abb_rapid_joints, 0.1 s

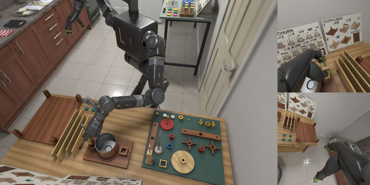R joints 40 115 -3 138 107 -72 44, 272 -318 437, 0 0 -100, 100 0 0, 96, tips 15 -12 123, 21 106 124, 4 106 125, -13 107 122, -28 104 102. L joints 40 35 -24 87 30 -68 64, 625 298 192, 29 -41 -87, -81 -58 0, 20, tips 15 -28 124, 23 -63 125, 7 -63 125, -10 -42 56, -22 -42 51. Torso joints 372. Base. Camera 696 861 1042, -42 -52 -74, -74 67 -4
T_ROB_R: MoveAbsJ [40.3,114.8,-3.4,138.4,107.2,-71.7,44.2], vmax, fine, tool0;
T_ROB_R: g_MoveTo 96.0;
T_ROB_R: Set_thumb [14.9,-12.0,123.1];
T_ROB_R: Set_index [21.1,105.6,124.2];
T_ROB_R: Set_middle [4.0,106.3,125.3];
T_ROB_R: Set_ring [-12.5,106.7,121.6];
T_ROB_R: Set_little [-28.2,104.4,102.2];
T_ROB_L: MoveAbsJ [40.0,35.1,-23.9,86.5,29.7,-68.0,64.5], vmax, fine, tool0;
T_ROB_L: g_MoveTo 20.1;
T_ROB_L: Set_thumb [15.1,-27.6,124.0];
T_ROB_L: Set_index [23.4,-62.7,125.5];
T_ROB_L: Set_middle [6.7,-62.7,125.2];
T_ROB_L: Set_ring [-10.4,-42.1,56.0];
T_ROB_L: Set_little [-22.1,-42.1,50.9];
Set_torso [372.2];
Set_base [0.0,0.0,0.0];

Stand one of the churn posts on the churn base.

T_ROB_L: MoveAbsJ [39.7,35.5,-23.7,86.8,30.0,-68.1,64.4], vmax, fine, tool0;
T_ROB_L: g_MoveTo 5.4;
T_ROB_L: Set_thumb [18.0,-53.7,114.3];
T_ROB_L: Set_index [21.3,-48.0,120.4];
T_ROB_L: Set_middle [5.2,-48.1,118.9];
T_ROB_L: Set_ring [-10.1,-41.9,56.1];
T_ROB_L: Set_little [-21.6,-41.8,50.9];
Set_base [-0.1,0.1,0.0];
